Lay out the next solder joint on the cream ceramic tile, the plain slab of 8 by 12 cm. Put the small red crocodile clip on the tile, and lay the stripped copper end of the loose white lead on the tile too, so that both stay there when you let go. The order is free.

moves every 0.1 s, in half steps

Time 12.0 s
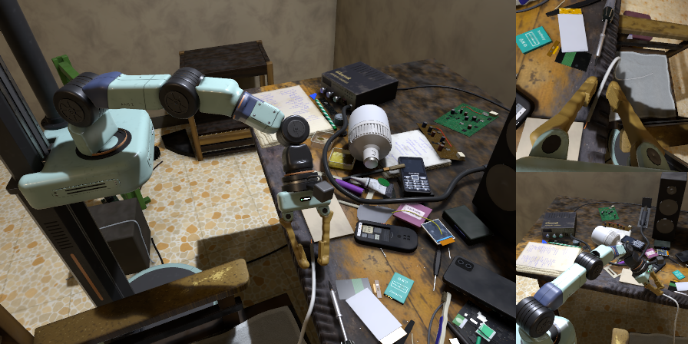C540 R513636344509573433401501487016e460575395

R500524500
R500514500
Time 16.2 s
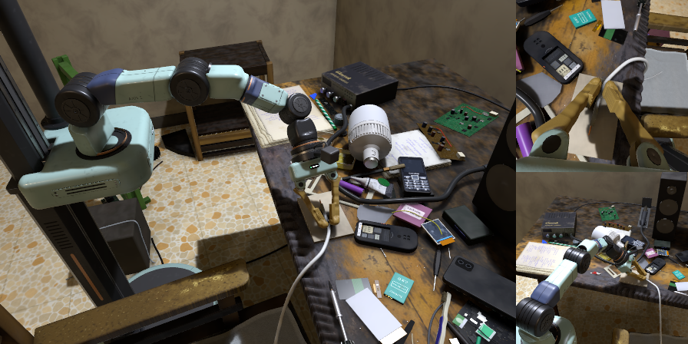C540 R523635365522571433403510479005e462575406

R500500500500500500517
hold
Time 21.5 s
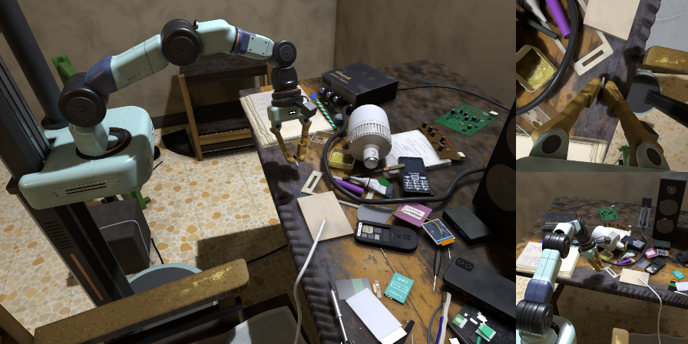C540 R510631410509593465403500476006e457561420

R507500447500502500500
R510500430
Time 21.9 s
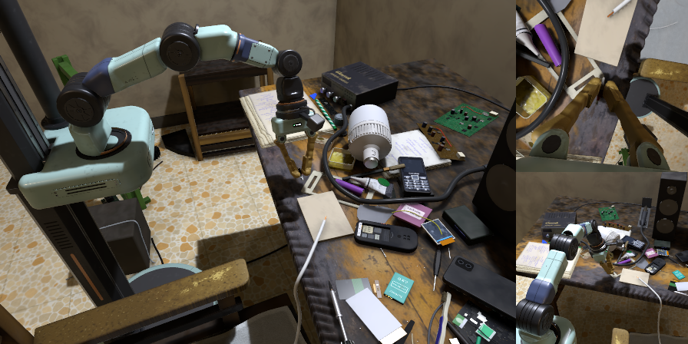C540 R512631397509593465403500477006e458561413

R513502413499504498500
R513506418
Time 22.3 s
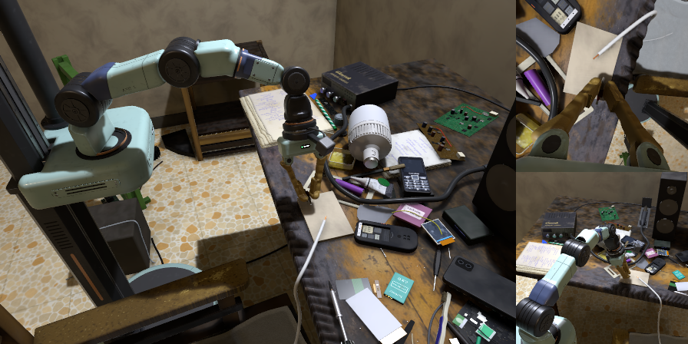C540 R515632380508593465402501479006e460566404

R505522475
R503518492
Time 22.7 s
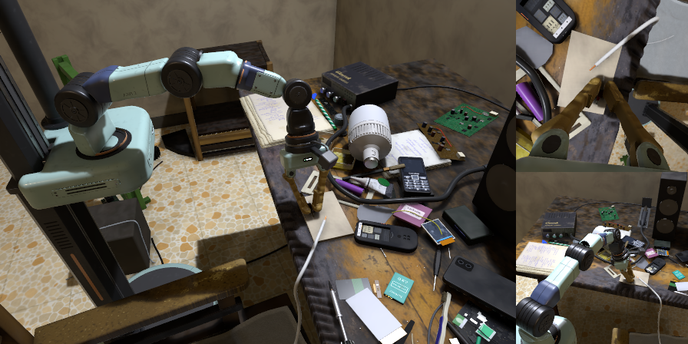C540 R515636377509593465402501479006e461569403

hold
hold
R500500500500500500513
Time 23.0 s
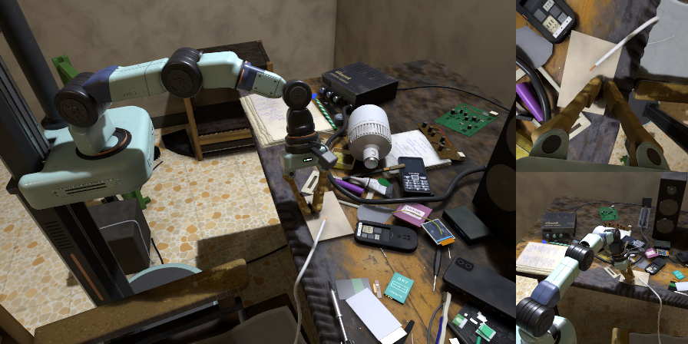C540 R515636377509593464402501479006e461569403

hold
hold
hold
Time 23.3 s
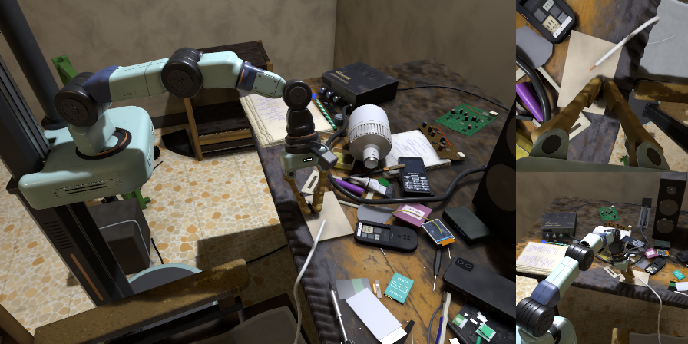C540 R515636377509593464402501479009e461569403

hold
hold
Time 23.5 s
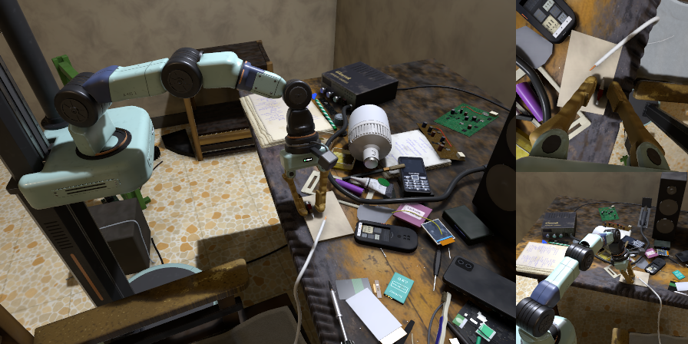C540 R515636377509593464402501479019e461569403

R500498500
R498484501
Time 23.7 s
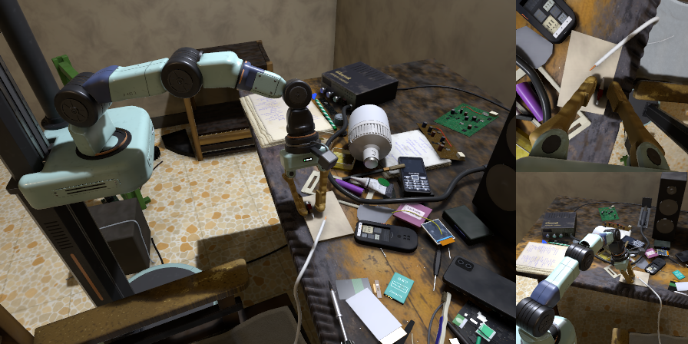C540 R515636377509593464402501479019e461569403

R494466501
R482444504
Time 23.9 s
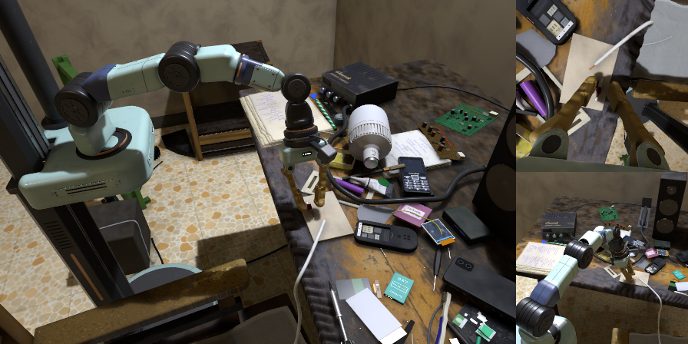C540 R514631377509593465402502479019e460566403

R469428509
R455424513
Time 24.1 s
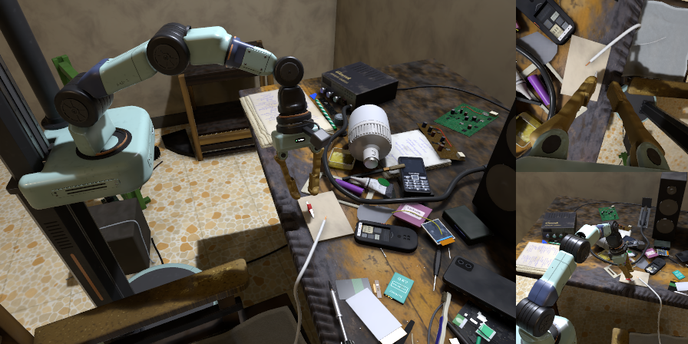C540 R511623378509593464402502479019e457558403

R447432515
R453450512
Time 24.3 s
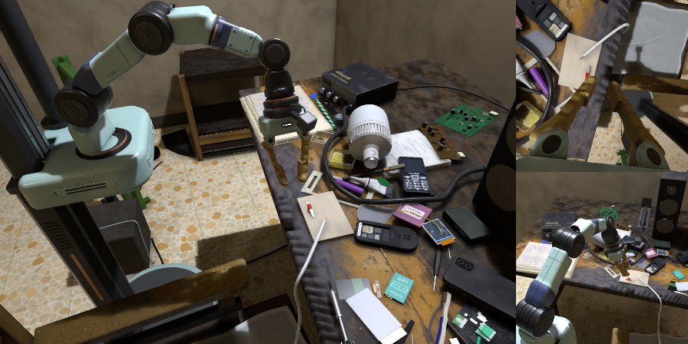C540 R505616380510593464402502479019e452549404

R466468508
R482486504
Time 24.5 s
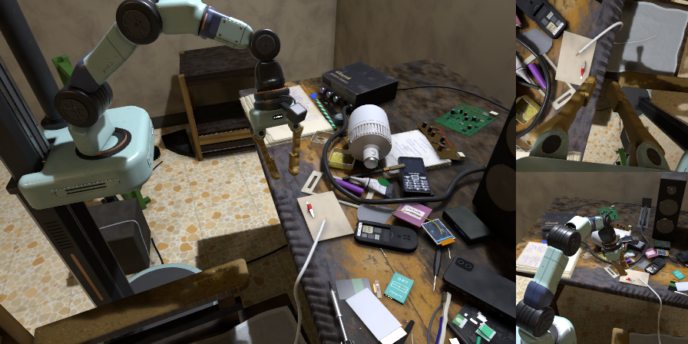C540 R502614380510593464402502479019e448545405

hold
R500500500
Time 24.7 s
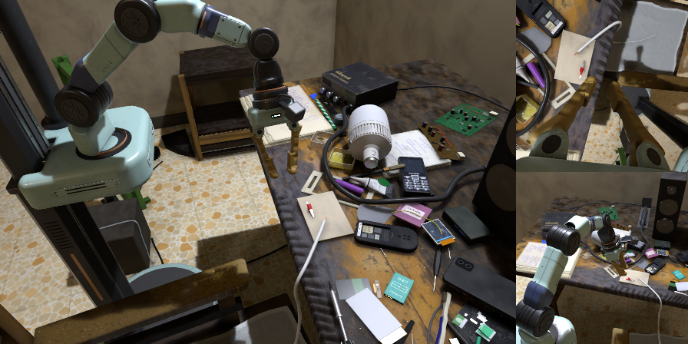C540 R502614380509593464402502479019e448544405

hold
hold
R503504487499504498496
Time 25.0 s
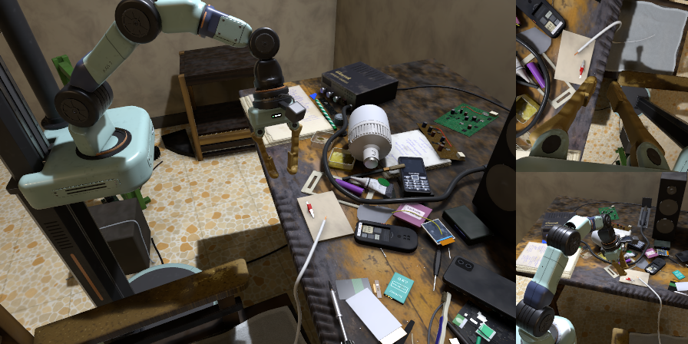C540 R502614380509593464402501479019e448544405

R509508473497512495500
R518516451497524490500
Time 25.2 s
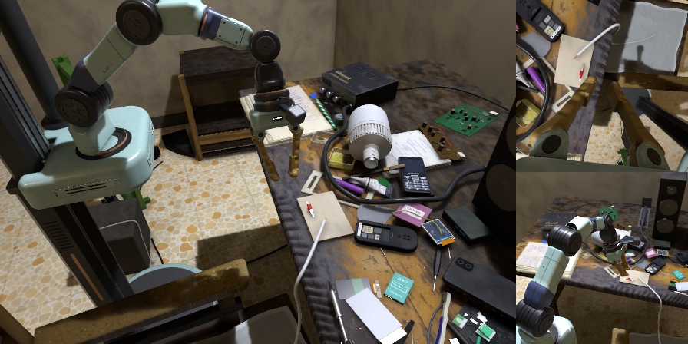C540 R503614378509593463401503483017e449545404

R524522432496536484500
R530530416494550479500
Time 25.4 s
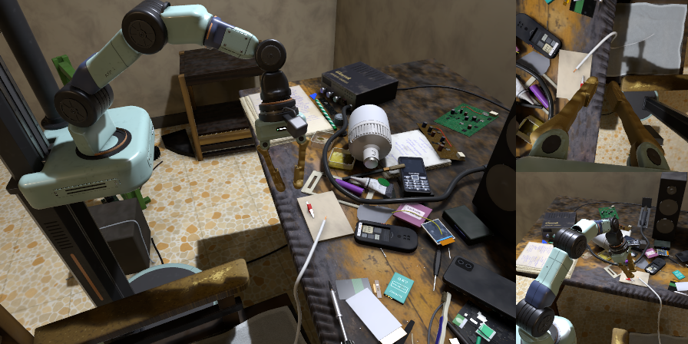C540 R505617371509592462400508496015e451549401

R532538408491558473500
R531546415491554473500
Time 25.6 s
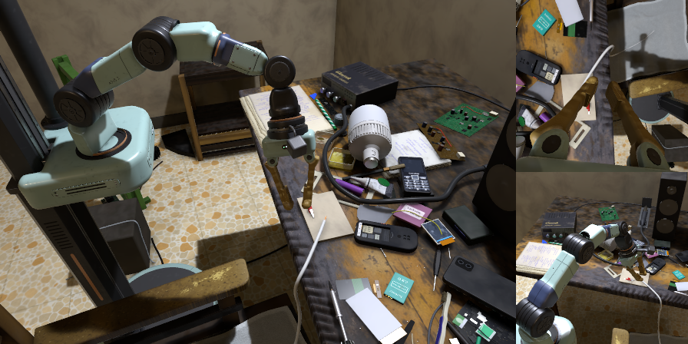C540 R508621362508590457403517516015e455556398

R526550431493544477500
R514548457495526485500
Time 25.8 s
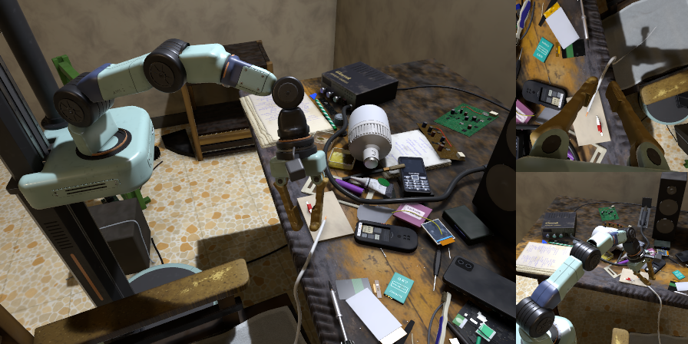C540 R511626354508588454408525531015e458564394

R508540480498512492500
R504524494
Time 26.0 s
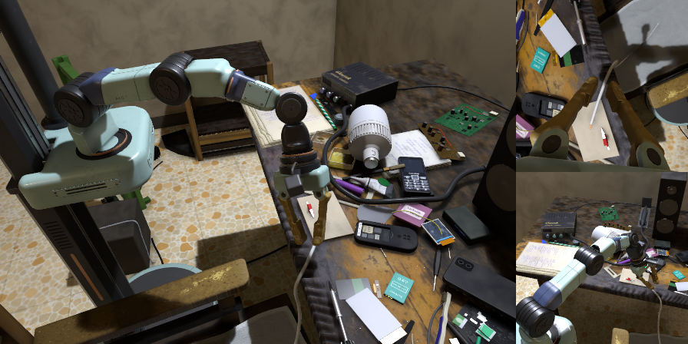C540 R512630352508588453411528536015e459569393

R502512499
hold
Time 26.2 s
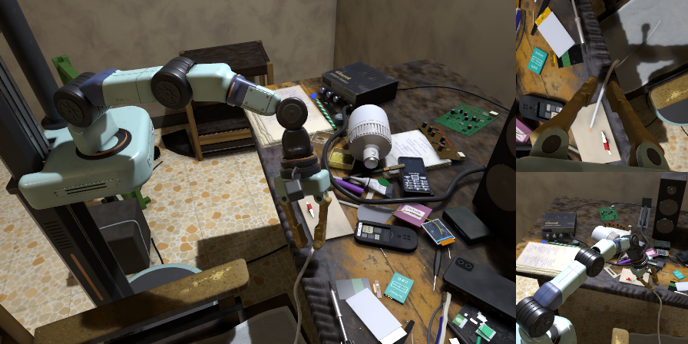C540 R512632351509588453411528536015e459569393

hold
hold
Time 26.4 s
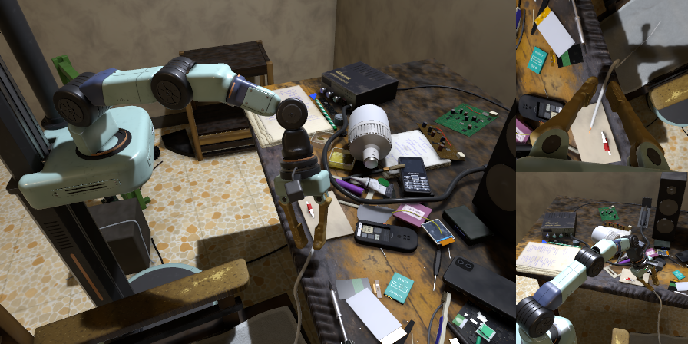C540 R512632352509588453411528536015e459569393

R500514500
R500528500
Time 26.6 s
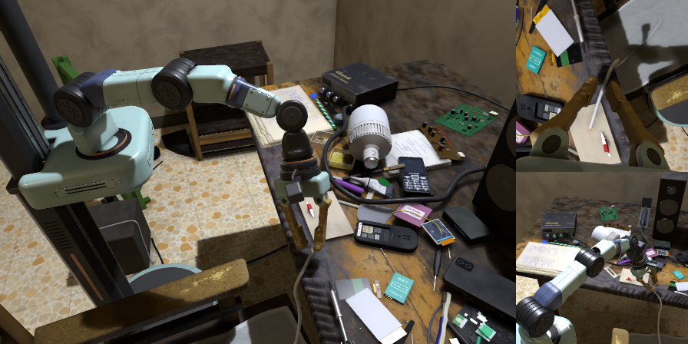C540 R512634352509588453411528536015e459570393

R500530500
R503524501
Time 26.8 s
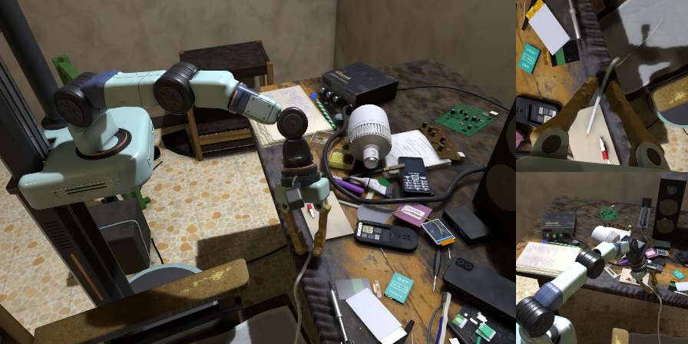C540 R512637352509588453411528536015e459572393

R501512502
hold
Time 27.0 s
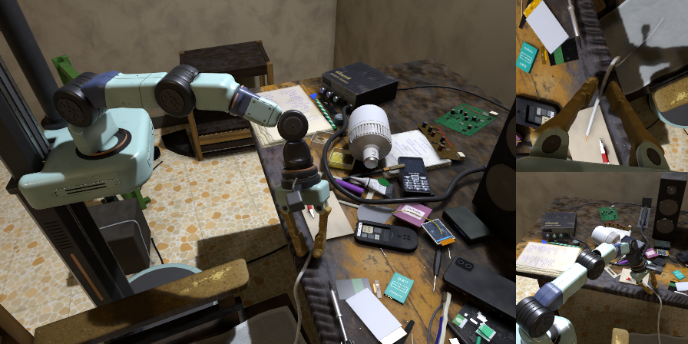C540 R512638352509588453411528536015e460573393

R500502500
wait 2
R500502500500500500491
hold
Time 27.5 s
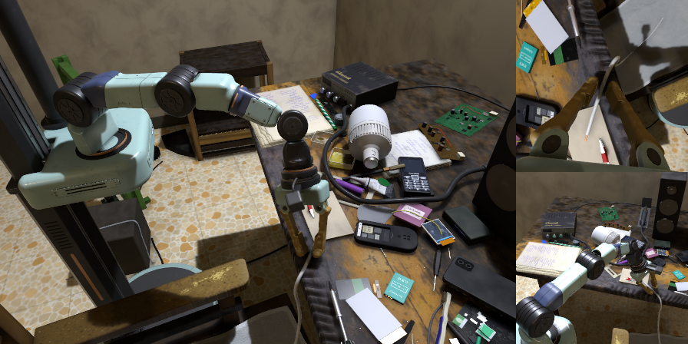C540 R512638352509588453411528536015e460573393

hold
hold
